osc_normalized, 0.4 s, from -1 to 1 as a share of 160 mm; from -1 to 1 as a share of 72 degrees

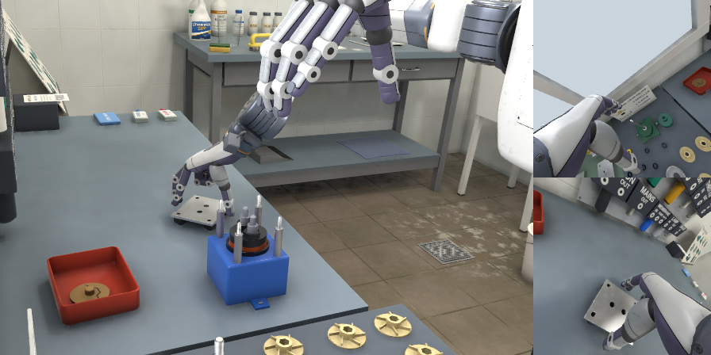R 511 -426 30, 1 -1 -100, 73 -68 2, 96, tips 15 -10 123, 23 103 125, 6 103 125, -10 40 66, -22 39 60. L 572 116 391, 0 0 -100, -100 0 0, 96, tips 15 12 123, 21 -106 124, 4 -106 125, -13 -107 122, -28 -104 102. Base. Camera 819 528 505, -39 -84 -38, -92 39 6

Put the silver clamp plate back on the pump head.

[-0.004, 0.001, -0.022, 0.000, 0.000, 0.000, -1.00, 0.000, 0.000, 0.000, 0.000, 0.000, 0.000, 0.000, 0.000, 0.000, 0.000, 0.000, 0.000, 0.000, 0.000, 0.000, 0.000, 0.000, 0.000, 0.000, 0.000, 0.000, -1.00, 0.000, 0.000, 0.000, 0.000, 0.000, 0.000, 0.000, 0.000, 0.000, 0.000, 0.000, 0.000, 0.000, 0.000, 0.000, 0.000, 0.000, 0.000]
